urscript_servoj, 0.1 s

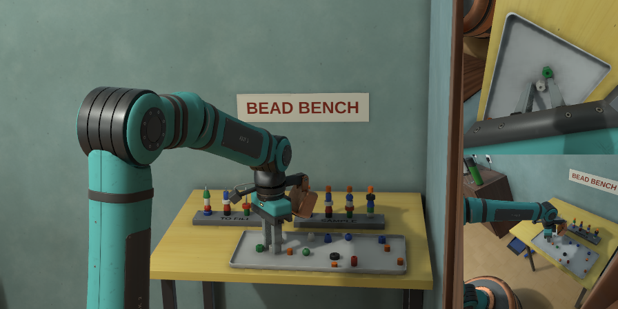R joints 36 5 111 0 64 35, 559 -362 20, 0 0 -100, 95 33 0, 28. Camera -1025 -99 757, 95 -11 -30, -13 -99 -5
servoj([0.6301, 0.0931, 1.9345, 0.0051, 1.1106, 0.6055])
rq_move(190)

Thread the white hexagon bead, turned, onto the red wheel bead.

servoj([0.6298, 0.0940, 1.9374, 0.0049, 1.1055, 0.6057])
